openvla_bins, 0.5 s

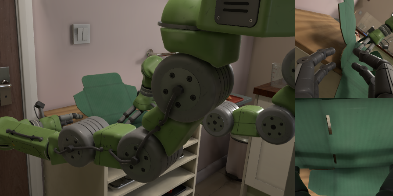R -26 113 1192, -18 88 44, -79 13 -60, 126, tips 18 -101 127, 18 102 129, -18 102 129, -18 -102 129. L -250 92 1063, 59 -3 81, 75 -34 -56, 37, tips 19 26 146, 18 -26 146, -18 -26 147, -18 26 147. Base. Camera 1327, 5 -96 -29

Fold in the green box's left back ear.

128 128 128 128 128 128 255 128 128 128 128 129 128 128 128 128 128 128 128 128 128 130 128 128 128 74 128 128 128 128 128 128 128 128 128 128 128 128 128 128 128
